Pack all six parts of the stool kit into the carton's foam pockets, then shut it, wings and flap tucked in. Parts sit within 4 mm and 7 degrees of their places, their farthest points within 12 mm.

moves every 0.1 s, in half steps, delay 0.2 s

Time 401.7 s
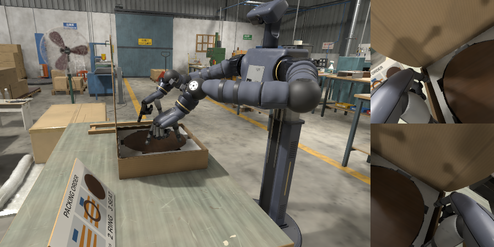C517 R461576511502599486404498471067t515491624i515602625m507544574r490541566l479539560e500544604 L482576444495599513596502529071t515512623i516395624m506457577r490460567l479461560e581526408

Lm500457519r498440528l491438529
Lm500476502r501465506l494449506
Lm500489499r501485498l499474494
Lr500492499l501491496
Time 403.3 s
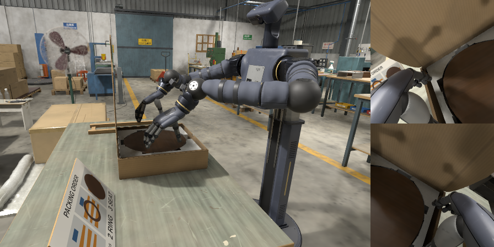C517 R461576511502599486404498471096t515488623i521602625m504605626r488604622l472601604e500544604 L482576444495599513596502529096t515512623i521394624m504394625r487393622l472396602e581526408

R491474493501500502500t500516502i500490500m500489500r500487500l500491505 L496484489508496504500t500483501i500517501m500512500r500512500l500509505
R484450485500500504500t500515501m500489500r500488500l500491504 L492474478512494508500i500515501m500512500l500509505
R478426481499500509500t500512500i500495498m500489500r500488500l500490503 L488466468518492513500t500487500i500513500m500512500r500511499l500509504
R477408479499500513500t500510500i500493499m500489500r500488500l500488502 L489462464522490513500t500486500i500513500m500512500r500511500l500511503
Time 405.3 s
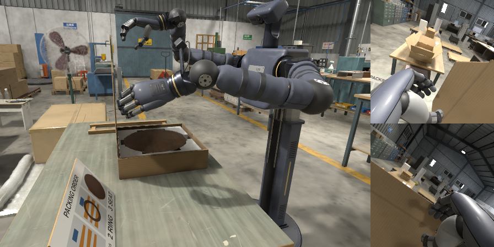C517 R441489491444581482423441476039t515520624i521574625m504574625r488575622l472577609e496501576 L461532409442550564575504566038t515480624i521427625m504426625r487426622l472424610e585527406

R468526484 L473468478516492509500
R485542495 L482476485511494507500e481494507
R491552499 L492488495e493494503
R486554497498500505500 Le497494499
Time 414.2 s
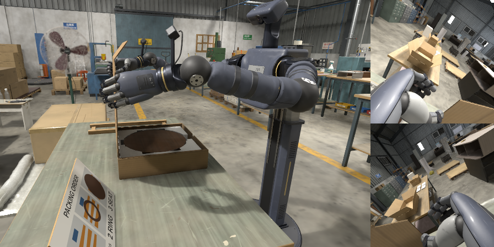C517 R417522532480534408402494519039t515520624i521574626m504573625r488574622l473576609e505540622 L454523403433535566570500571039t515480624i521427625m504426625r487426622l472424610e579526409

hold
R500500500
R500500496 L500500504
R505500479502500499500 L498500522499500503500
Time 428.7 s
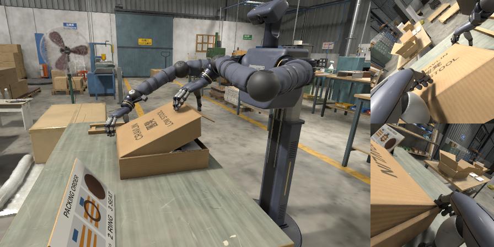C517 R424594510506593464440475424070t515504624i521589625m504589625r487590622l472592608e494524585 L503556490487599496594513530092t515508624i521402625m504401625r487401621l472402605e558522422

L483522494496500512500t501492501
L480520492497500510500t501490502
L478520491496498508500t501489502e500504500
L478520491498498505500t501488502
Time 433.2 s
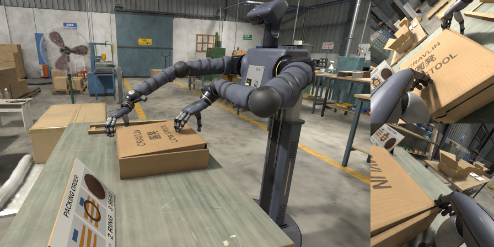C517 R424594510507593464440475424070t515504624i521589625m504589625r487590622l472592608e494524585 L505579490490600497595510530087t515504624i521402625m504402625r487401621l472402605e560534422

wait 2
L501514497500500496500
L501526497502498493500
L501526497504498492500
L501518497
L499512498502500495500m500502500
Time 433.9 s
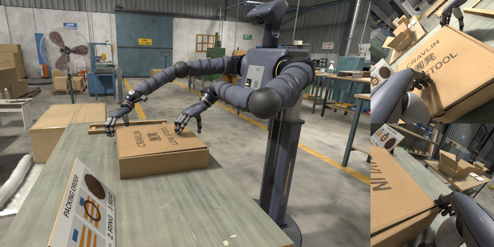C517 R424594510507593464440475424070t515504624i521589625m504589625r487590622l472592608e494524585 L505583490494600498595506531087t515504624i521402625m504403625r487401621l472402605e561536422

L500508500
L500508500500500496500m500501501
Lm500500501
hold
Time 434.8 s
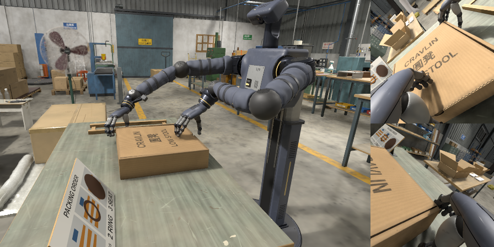C517 R423592510506593464440475424070t515504624i521589625m504589625r487590622l472592608e494521586 L506582490497600499595504531087t515504624i521402625m504403626r487401621l472402605e561534422

R511422547 L530428448e547456455
R525430555 L541440431e573464443
R532434556 L541450423e583468448
R530442553e519452574 L540456425e585472453
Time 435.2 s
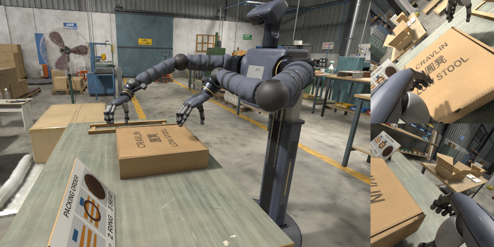C517 R424577519506593464440475424070t515504624i521589625m504589625r487590622l472592608e495508599 L510567481497600499595503531087t515504624i521402625m504402626r487401621l472402605e570525413

R522454543e517468558 L533464441e574476464
R516470530 L523474459
R508486516 L509486479
R501496504 L502496493
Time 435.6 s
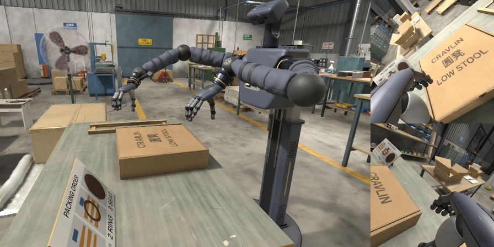C517 R430565529506593464440475424070t515504624i521589625m504589625r487590622l472592608e498499612 L518558467497600499595503531087t515504624i521402625m504402626r487401621l472402605e586520405

hold
hold
L500500500
hold
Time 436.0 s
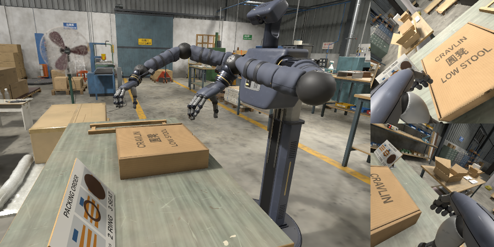C517 R431564530507593464440475424070t515504624i521589625m504589625r487590622l472592608e499499612 L519557465497600499595503531087t515504624i521402625m504402626r487401621l472402605e587520405

hold
R501498502
hold
hold
hold
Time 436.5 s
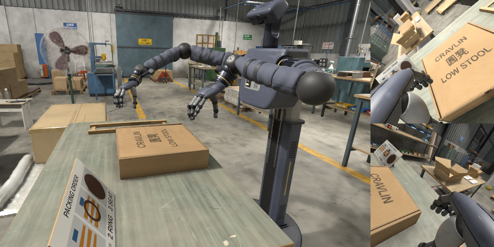C517 R431564530507593464440475424070t515504624i521589625m504589625r487590622l472592608e499498613 L518557465497600499595503531087t515504624i521402625m504402626r487401621l472402605e587520405

hold
hold
hold
hold
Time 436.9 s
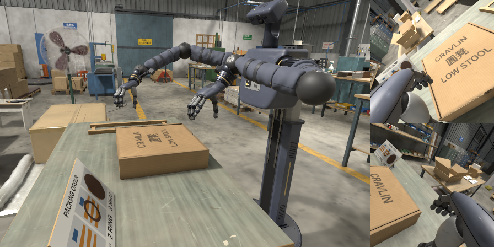C517 R431564531507593464440475424070t515504624i521589625m504589625r487590622l472592608e499498613 L519557465497600499595503531087t515504624i521402625m504402626r487401621l472402605e587520405

hold
hold
hold
hold
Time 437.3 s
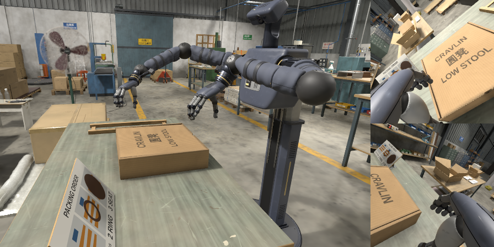C517 R431564531507593464440475424070t515504624i521589625m504589625r487590622l472592608e499498613 L519557465497600499595503531087t515504624i521402625m504402626r487401621l472402605e587520405

done
